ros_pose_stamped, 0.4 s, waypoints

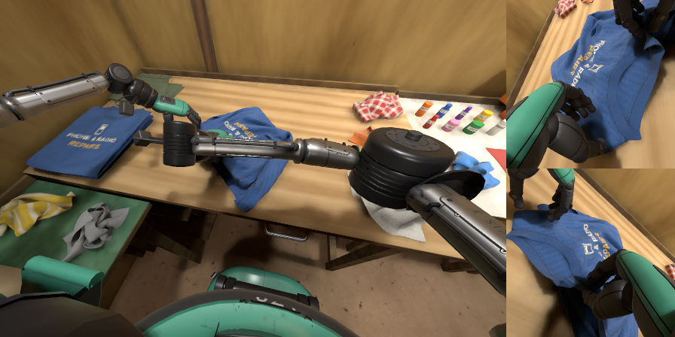R 428 190 885, 9 0 -100, 100 -2 9, 0, tips 16 45 121, 20 60 125, 4 60 124, -13 58 122, -28 58 109. L 532 341 872, 1 -2 -100, -47 88 -2, 42, tips 15 -18 124, 21 -75 126, 4 -75 126, -12 -76 122, -28 -78 109. Base. Head 11 46. Camera 140 16 1267, 57 14 -81, 20 -98 -3
right_pose: {position: {x: 0.4275, y: 0.1902, z: 0.8845}, orientation: {x: 0.713, y: 0.700, z: 0.029, w: 0.032}}
right_gripper: {position: 0.0003}
right_thumb: {thumb_x: 0.0158, thumb_y: 0.0447, thumb_z: 0.1210}
right_index: {index_x: 0.0203, index_y: 0.0601, index_z: 0.1249}
right_middle: {middle_x: 0.0045, middle_y: 0.0599, middle_z: 0.1239}
right_ring: {ring_x: -0.0125, ring_y: 0.0578, ring_z: 0.1221}
right_little: {little_x: -0.0279, little_y: 0.0581, little_z: 0.1094}
left_pose: {position: {x: 0.5325, y: 0.3412, z: 0.8719}, orientation: {x: -0.243, y: 0.970, z: -0.008, w: 0.001}}
left_gripper: {position: 0.0422}
left_thumb: {thumb_x: 0.0148, thumb_y: -0.0180, thumb_z: 0.1243}
left_index: {index_x: 0.0207, index_y: -0.0754, index_z: 0.1255}
left_middle: {middle_x: 0.0037, middle_y: -0.0749, middle_z: 0.1256}
left_ring: {ring_x: -0.0124, ring_y: -0.0757, ring_z: 0.1216}
left_little: {little_x: -0.0275, little_y: -0.0781, little_z: 0.1089}
base: {forward: 0.0000, left: 0.0000, turn_left: 0.000}
head: {pan: 0.200, tilt: 0.799}

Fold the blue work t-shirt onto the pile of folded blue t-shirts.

right_gripper: {position: 0.0000}
right_thumb: {thumb_x: 0.0188, thumb_y: 0.0687, thumb_z: 0.1080}
right_index: {index_x: 0.0199, index_y: 0.0420, index_z: 0.1177}
right_middle: {middle_x: 0.0043, middle_y: 0.0537, middle_z: 0.1210}
right_ring: {ring_x: -0.0121, ring_y: 0.0559, ring_z: 0.1219}
right_little: {little_x: -0.0279, little_y: 0.0587, little_z: 0.1094}
left_pose: {position: {x: 0.5311, y: 0.3396, z: 0.8691}, orientation: {x: -0.238, y: 0.971, z: 0.001, w: -0.003}}
left_gripper: {position: 0.0423}
left_thumb: {thumb_x: 0.0150, thumb_y: -0.0173, thumb_z: 0.1242}
left_index: {index_x: 0.0207, index_y: -0.0753, index_z: 0.1255}
left_middle: {middle_x: 0.0038, middle_y: -0.0751, middle_z: 0.1257}
left_ring: {ring_x: -0.0121, ring_y: -0.0750, ring_z: 0.1212}
left_little: {little_x: -0.0275, little_y: -0.0783, little_z: 0.1089}
head: {pan: 0.202, tilt: 0.796}
